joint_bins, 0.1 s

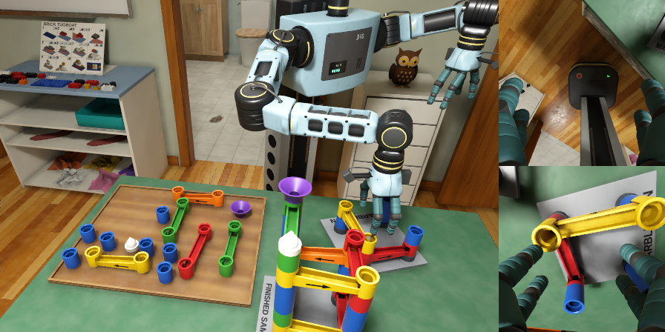R joints 70 52 -71 90 -102 90 69, 526 -274 130, 4 3 -100, -83 55 -1, 75, tips 19 -46 132, 19 45 132, -19 45 132, -19 -46 132. L joints 111 37 -91 105 -71 97 -20, 423 102 305, 0 0 -100, 0 -100 0, 112, tips 19 66 131, 19 -66 131, -19 -66 131, -19 66 131. Torso joints 690. Base. Camera 867 -846 661, -70 45 -55, 54 84 1

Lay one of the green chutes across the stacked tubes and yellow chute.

124 143 129 138 131 126 126 218 128 121 128 128 135 128 128 135 128 128 121 128 128 128 128 128 128 128 128 255 128 128 128 128 128 128 128 128 128 128 128 128 128 128 128 128
